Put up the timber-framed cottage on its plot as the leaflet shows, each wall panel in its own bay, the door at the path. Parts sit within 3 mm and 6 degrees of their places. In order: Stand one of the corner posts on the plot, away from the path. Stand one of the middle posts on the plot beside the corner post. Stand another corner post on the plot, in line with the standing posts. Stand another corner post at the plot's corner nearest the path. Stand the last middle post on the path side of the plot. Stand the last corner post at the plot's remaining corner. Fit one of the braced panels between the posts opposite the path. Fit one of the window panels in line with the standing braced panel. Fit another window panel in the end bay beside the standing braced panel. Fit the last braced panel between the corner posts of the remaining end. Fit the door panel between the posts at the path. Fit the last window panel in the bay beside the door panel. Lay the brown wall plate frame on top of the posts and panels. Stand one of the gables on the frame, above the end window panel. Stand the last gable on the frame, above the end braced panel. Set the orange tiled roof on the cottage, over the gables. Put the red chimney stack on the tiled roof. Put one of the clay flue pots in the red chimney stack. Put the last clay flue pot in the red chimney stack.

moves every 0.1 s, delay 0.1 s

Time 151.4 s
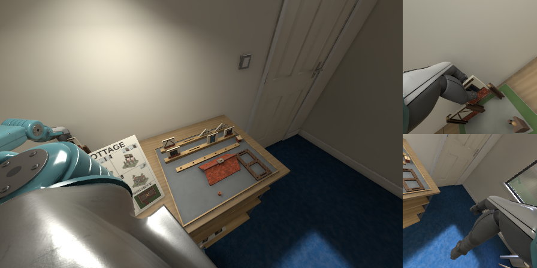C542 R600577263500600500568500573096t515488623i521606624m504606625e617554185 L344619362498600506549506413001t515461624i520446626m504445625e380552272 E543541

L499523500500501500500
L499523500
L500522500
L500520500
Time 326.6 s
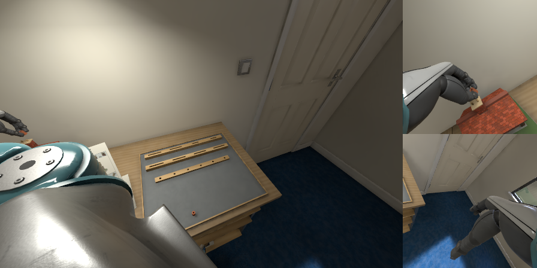C542 R600578263500600500568500573096t515488623i521606624m504606625e617554185 L320588352512597521538515409002t516462624i524443626m507446625e379541279 E543541

hold
hold
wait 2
L500499500499500499500
L500499500498500498500
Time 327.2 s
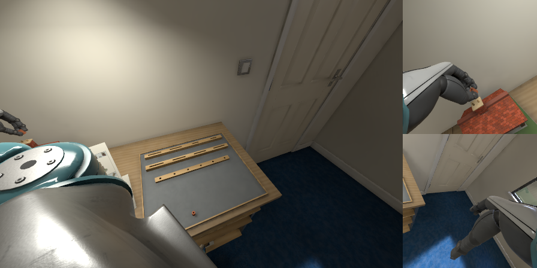C542 R600578263500600500568500573096t515488623i521606624m504606625e617554185 L320588351512597521538515409002t516462624i524443626m507446625e379540279 E543541

L499500500497500497500
L499500500496500497500
L499500500495500497500
L500500500496500498500
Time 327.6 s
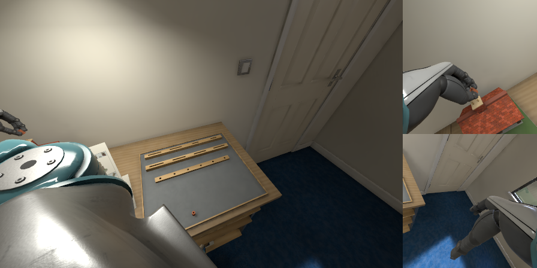C542 R600578263500600500568500573096t515488623i521606624m504606625e617554185 L320587351516597516538509408002t516462624i524443626m507446625e381541285 E543541

L502500500498500498500e507502522
Le505502515
L501499500499500500500
L501500500499500500500e501500504
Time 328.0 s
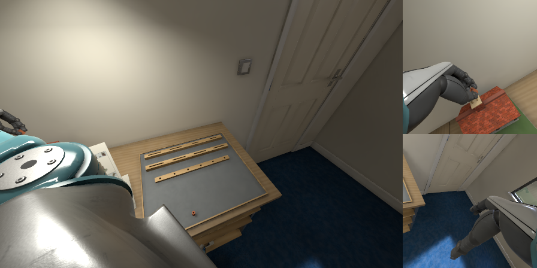C542 R600578263500600500568500573096t515488623i521606624m504606625e617554185 L320587351519597513538505408002t516462624i524443626m507446625e383541294 E543541

L501500499499500499500e501501504
L502501500499500499500
L501505500
L500508500
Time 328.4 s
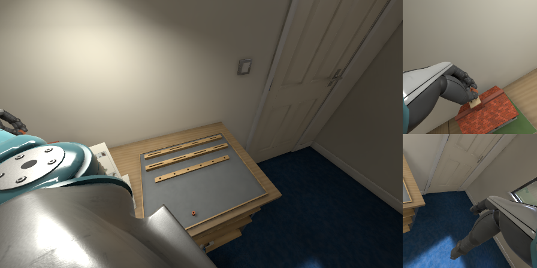C542 R600578263500600500568500573096t515488623i521606624m504606625e617554185 L321587351519597511538503408002t516462624i524443626m507446625e383541294 E543541

hold
hold
L500500500
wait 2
L500500500498500500500
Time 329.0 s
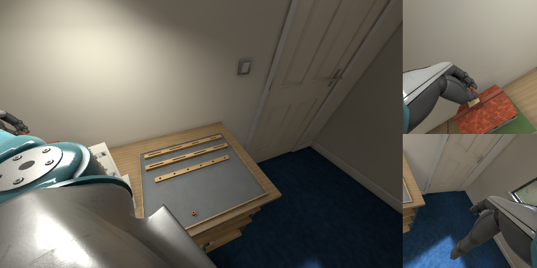C542 R600578263500600500568500573096t515488623i521606624m504606625e617554185 L321589351519597511538503408002t516462624i524443626m507446625e383542295 E543541

L500500500497500501500
hold
hold
L500500500499500500500
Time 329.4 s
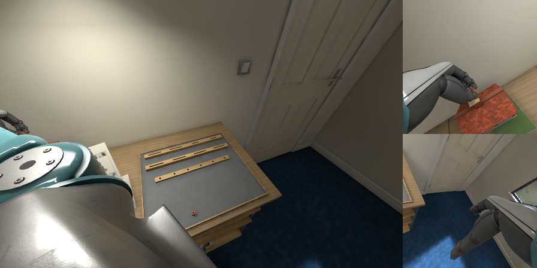C542 R600578263500600500568500573096t515488623i521606624m504606625e617554185 L321589351519598509538501408002t516462624i524443626m507446625e384542296 E543541

L501499500
L501499500499500500500t501491497i497510496m500502498
hold
hold
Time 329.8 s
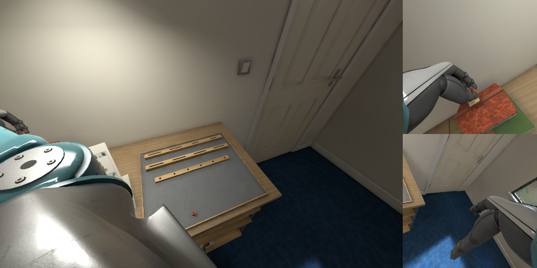C542 R600578263500600500568500573096t515488623i521606624m504606625e617554185 L321589351518598508538500408002t515462624i524443626m507447625e384542296 E543541

L499501500500499501500t501490497i498509497m500501500e494496486
L499502500500499503500e490493472
L499501499500499504500
L499501499501499504500
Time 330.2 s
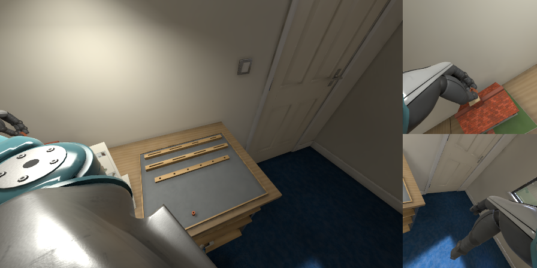C542 R600577263500600500568500573096t515488623i521606624m504606625e617554185 L321589351516598507539500408003t515462624i524443626m506447625e382540290 E543541

L499502500500499503500
L499502500500499503500
L499502500500499504500
L499502499500499504500
